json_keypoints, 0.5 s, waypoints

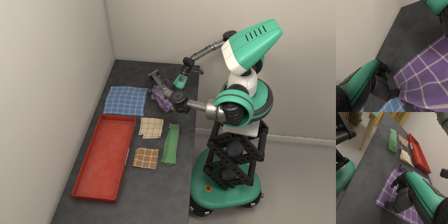R 399 -132 882, 10 -3 -100, 13 99 -1, 27, tips 15 18 125, 15 76 126, 7 44 75, -10 40 66, -21 39 59. L 602 -154 885, 31 2 -95, -1 100 2, 26, tips 15 -18 124, 15 -76 126, 7 -43 74, -10 -40 66, -21 -39 60. Base. Camera 15 1218 2229, 22 -64 -74, -94 -33 0
{"right": {"points": [387.8, -128.7, 1001.8, 396.2, -155.0, 882.7, 402.3, -108.6, 882.1], "thumb": [14.8, 17.8, 124.5], "index": [15.1, 75.6, 125.8], "middle": [6.7, 43.7, 74.6], "ring": [-9.6, 40.4, 65.9], "little": [-21.5, 39.4, 59.3]}, "left": {"points": [565.1, -156.6, 999.5, 601.6, -130.7, 885.7, 602.0, -177.2, 884.8], "thumb": [15.3, -18.1, 124.4], "index": [15.2, -75.8, 125.8], "middle": [6.6, -43.3, 74.0], "ring": [-10.1, -40.3, 66.3], "little": [-21.0, -38.8, 59.9]}, "base": [0.0, 0.0, 0.000]}

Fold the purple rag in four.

{"right": {"points": [387.7, -128.7, 981.8, 396.2, -155.3, 862.7, 402.3, -108.3, 862.1], "thumb": [14.7, 17.9, 124.5], "index": [15.1, 76.4, 125.8], "middle": [6.6, 43.5, 73.7], "ring": [-9.6, 40.4, 66.0], "little": [-21.2, 38.6, 58.6]}, "left": {"points": [566.0, -154.0, 977.4, 602.8, -128.4, 863.7, 603.2, -174.5, 862.8], "thumb": [14.8, -18.2, 124.4], "index": [15.2, -75.9, 125.8], "middle": [6.6, -43.3, 73.6], "ring": [-10.2, -40.4, 65.6], "little": [-20.7, -38.7, 59.9]}, "base": [0.0, 0.0, -0.001]}
